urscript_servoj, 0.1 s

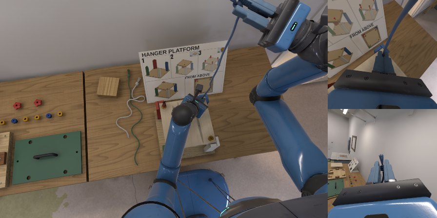R joints 2 60 133 57 -87 165, 499 -45 1589, 55 81 18, 70 -57 44, 14. L joints -24 9 126 16 -93 164, 495 -41 1064, 46 -52 -72, -74 -67 1, 5. Torso joints 717. Base. Camera 175 172 1940, 33 -5 -94, -16 -99 -1
servoj([0.0387, 1.0486, 2.3246, 0.9887, -1.5187, 2.8785]) # right
rq_move(216) # right
servoj([-0.4247, 0.1505, 2.2005, 0.2869, -1.6258, 2.8569]) # left
rq_move(242) # left
set_torso([0.717])
set_base([0.000, 0.000, 0.0000])

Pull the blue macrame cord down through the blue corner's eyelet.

servoj([0.0390, 1.0343, 2.3286, 0.9976, -1.5146, 2.8744]) # right
rq_move(225) # right
servoj([-0.4294, 0.1453, 2.1860, 0.2846, -1.6040, 2.8549]) # left
rq_move(254) # left
set_base([0.000, 0.000, -0.0002])
